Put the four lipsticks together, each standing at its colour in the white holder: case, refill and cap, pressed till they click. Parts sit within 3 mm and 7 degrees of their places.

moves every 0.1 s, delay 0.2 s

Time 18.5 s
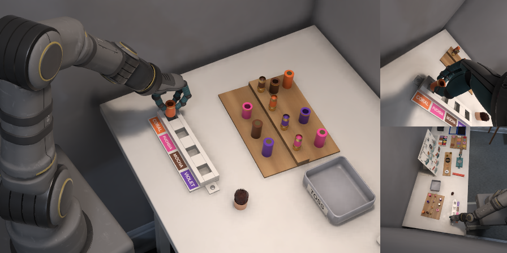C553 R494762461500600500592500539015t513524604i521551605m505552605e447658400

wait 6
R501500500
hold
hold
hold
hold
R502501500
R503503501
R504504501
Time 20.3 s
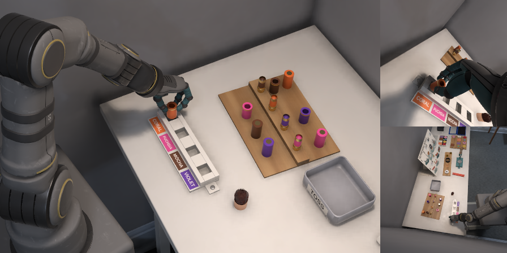C553 R495764462500600500592500539015t513524604i521551605m505552605e448658402

R501506500
R501506500
hold
hold
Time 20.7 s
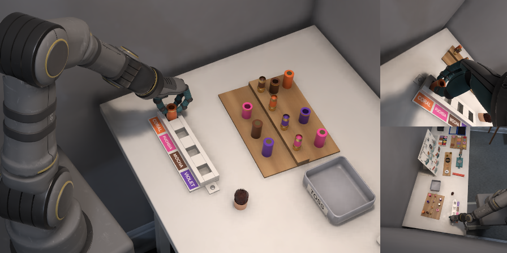C553 R495766462500600500592500539015t513524604i521550605m505551605e449659403

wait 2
R501502499
R501504499
R501505499
R500505500t502508499i499495499m500497499
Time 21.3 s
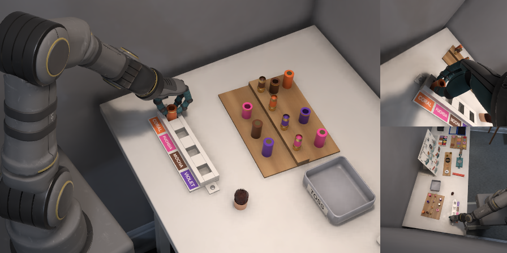C553 R495766462500600500592500539015t513524604i521550605m505551605e449659404

R500503500t501503500i500498500m500499500
R501501500t500499500i500501500m500501500
Rm500501500
R501498500t500498500i500502500m500502500
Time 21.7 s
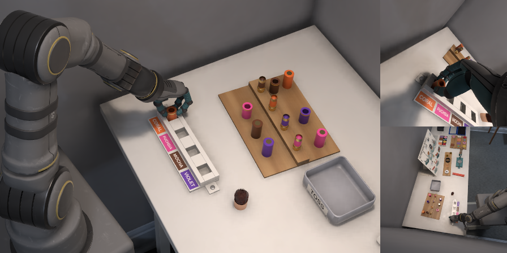C553 R495767462500600500592500539016t513523604i521551606m505552605e449659405

R501490500t500498500i500503500m500503500
R504482500500501500500t500494500i500507500m500507500
R518476499500505500500t500495500i500508500m500507500
R535476499500510500500t500497500i499507500
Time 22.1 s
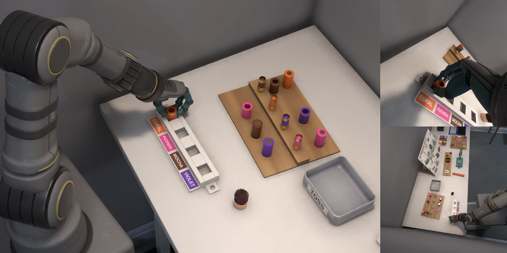C553 R495765462500600500592500539023t513520604i521554606m505555605e449659403

R553479499500515500500t500501500
R564484500500519500500t500501500
R571488499500520500500
R574491499500520500500m501500500
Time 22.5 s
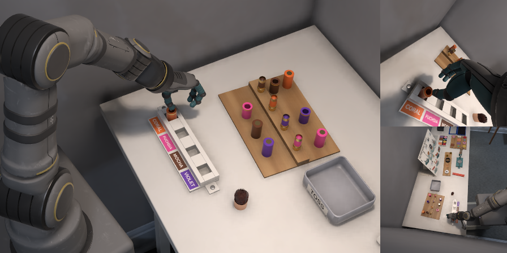C553 R505759462500600500595500530031t513517604i520561606m505560605e451659403

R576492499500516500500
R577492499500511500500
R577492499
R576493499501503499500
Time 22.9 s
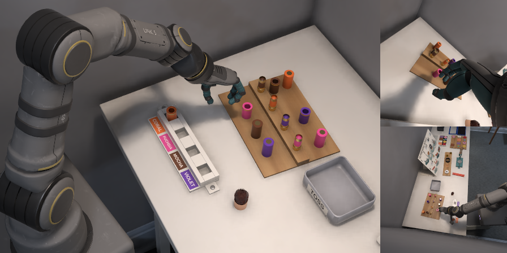C553 R526756462499600500599501511031t513518604i520561606m506561605e460664409

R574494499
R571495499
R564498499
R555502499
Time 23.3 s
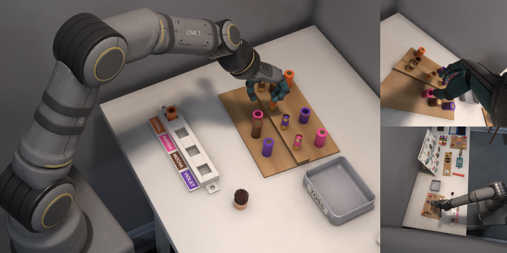C553 R549754462499600500600501507031t513518604i520561606m506561605e472671412

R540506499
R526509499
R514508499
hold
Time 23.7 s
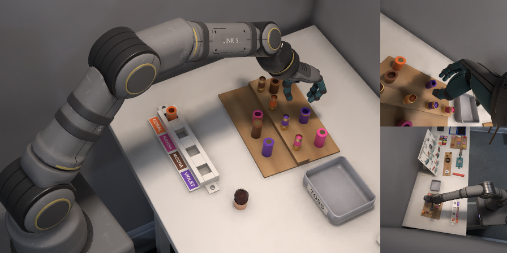C553 R566755461500600500600500507031t513518604i520561606m506561605e481679413

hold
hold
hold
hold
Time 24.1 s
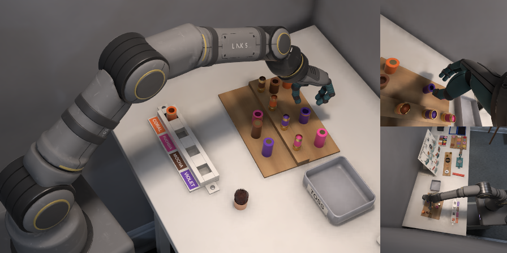C553 R567757461500600500600500507031t513518604i520561606m506561605e482680414

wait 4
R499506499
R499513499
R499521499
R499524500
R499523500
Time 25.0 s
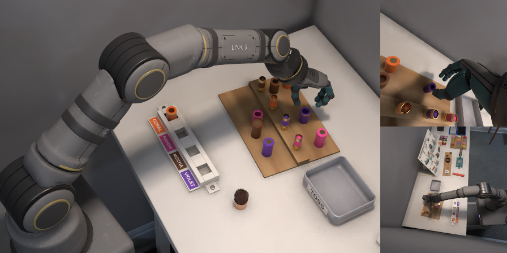C553 R567761461500600500600500507031t513518604i520561606m506561605e483681414

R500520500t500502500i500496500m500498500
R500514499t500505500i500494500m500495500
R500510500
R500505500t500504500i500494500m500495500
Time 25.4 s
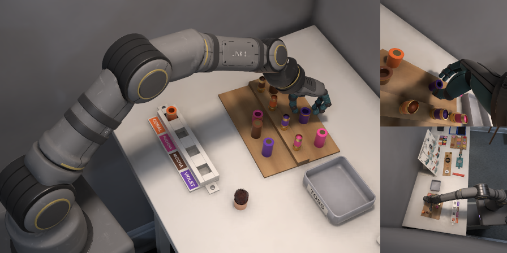C553 R567766461500600500600500507027t513519604i520558606m506559605e483684416

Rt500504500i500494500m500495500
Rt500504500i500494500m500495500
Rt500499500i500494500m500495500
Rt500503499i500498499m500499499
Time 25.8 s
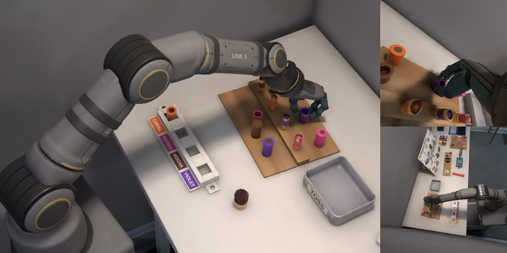C553 R567767461500600500600500507018t513523605i520552606m506553605e484684417

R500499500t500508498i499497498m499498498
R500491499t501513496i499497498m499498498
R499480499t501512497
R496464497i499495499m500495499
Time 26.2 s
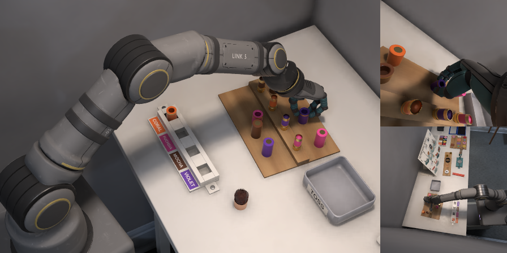C553 R567767461500600500600500507015t513524604i520551605m505553605e484684416

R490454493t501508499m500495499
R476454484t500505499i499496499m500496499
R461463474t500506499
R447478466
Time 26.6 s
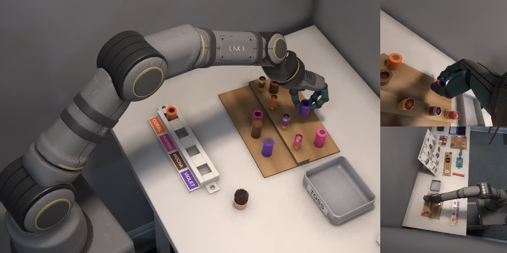C553 R564756460500600501600500507016t513524604i520551606m505553605e480677413

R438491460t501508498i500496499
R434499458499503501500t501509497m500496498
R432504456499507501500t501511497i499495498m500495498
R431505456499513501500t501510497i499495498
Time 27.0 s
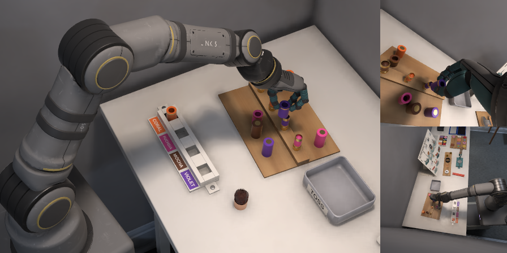C553 R548750449501600501600499507015t513524604i520551606m505553605e466664405

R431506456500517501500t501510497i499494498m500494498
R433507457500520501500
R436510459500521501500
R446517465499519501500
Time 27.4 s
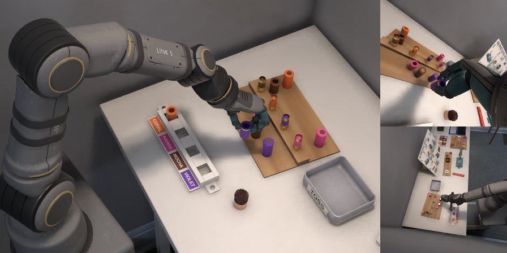C553 R527752437501600501600500492015t513524604i520550605m505553605e453657396

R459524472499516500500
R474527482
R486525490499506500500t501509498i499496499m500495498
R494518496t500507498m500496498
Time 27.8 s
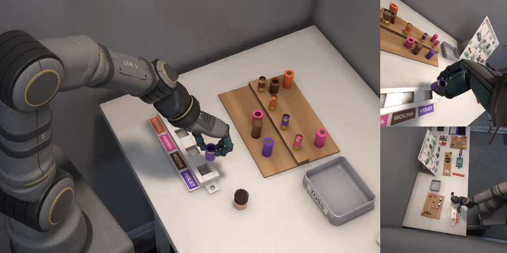C553 R513758427501600500597499475015t513524604i520550605m505553605e448656390

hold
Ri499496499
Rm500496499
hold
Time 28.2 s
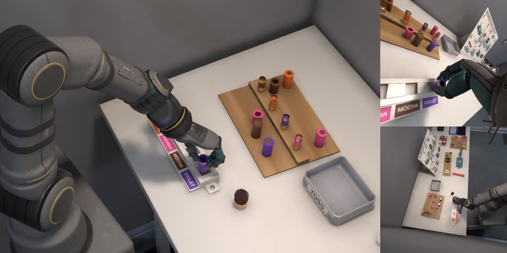C553 R511762426500600500596499473015t513524604i520550605m506553605e450657393

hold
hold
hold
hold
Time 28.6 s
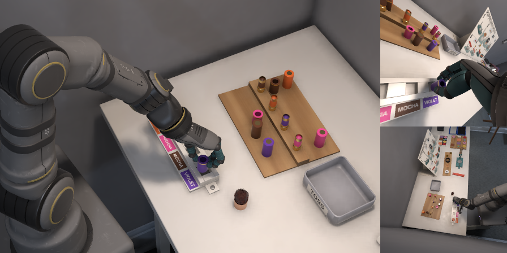C553 R511762426500600500596500473015t513524604i520550606m506553605e450657393

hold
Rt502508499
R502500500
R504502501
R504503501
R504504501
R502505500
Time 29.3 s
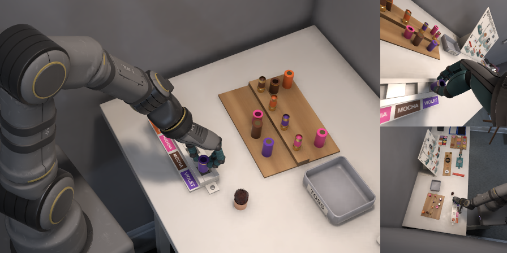C553 R512763427500600499596500473015t514524605i520550606m506553605e450657394

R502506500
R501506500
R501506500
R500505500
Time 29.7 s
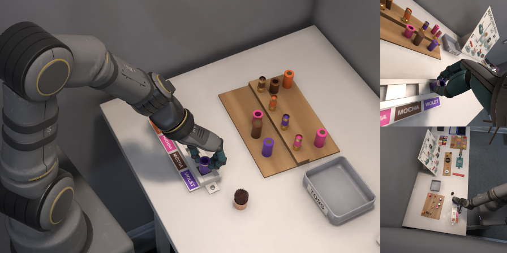C553 R512764427500600499596500473015t514524605i520550606m506553605e451657396

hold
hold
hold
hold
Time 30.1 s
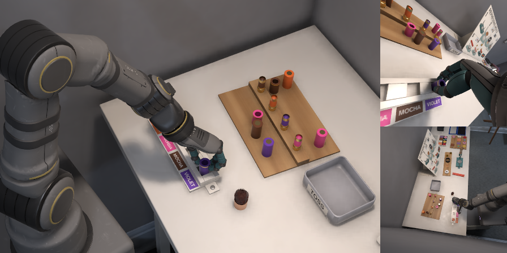C553 R512766427500600499596500473015t514524605i520550606m506553605e452658397

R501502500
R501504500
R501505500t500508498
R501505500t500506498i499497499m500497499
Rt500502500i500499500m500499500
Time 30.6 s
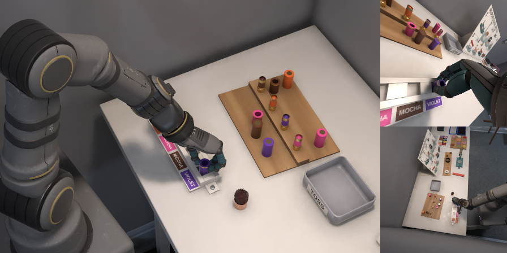C553 R512766427500600499596500473015t514524605i520550606m506553605e452658398

R500501500t500499500i500501500m500501500
Rt500499500i500501500
R500498500t500498500i500502500m500502500
R501491500t500498500i500503500m500503500
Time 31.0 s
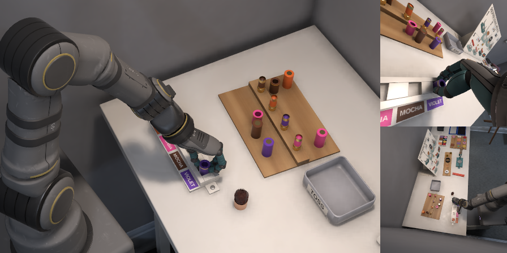C553 R512767427500600500596500473018t513522605i520551606m506554605e452658398

R502483502t500495500i500507500m500506500
R509477512501502500500i500509500m500506500
R516474524501503500500t500497500
R525477538500504501500
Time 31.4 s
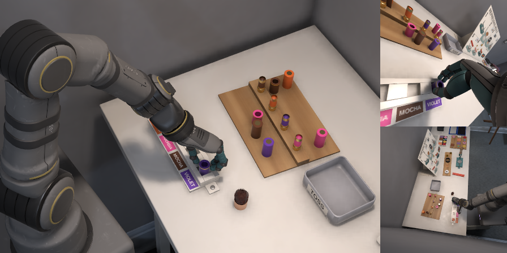C553 R513763428500600500596499473027t513518605i520557606m506559605e451657396

R530481548500504501500i500501500
R534485555e523515532
R535488558500502500500
R535490557
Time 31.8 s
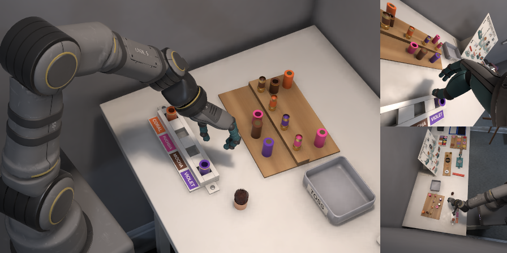C553 R521757440500600500595500469031t513517605i520561606m506561606e454659402

R534493554t500501500
R530497548
R526500540501500500500
R519505529
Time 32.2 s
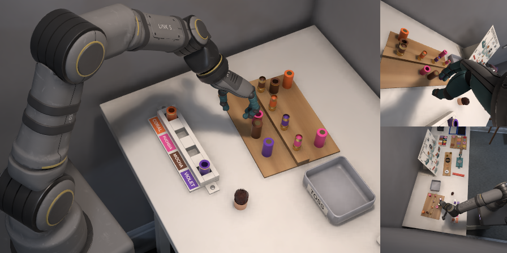C553 R531755457500600499595500468031t513518605i520561606m506561606e462666412

R513508519
R507507510
hold
hold
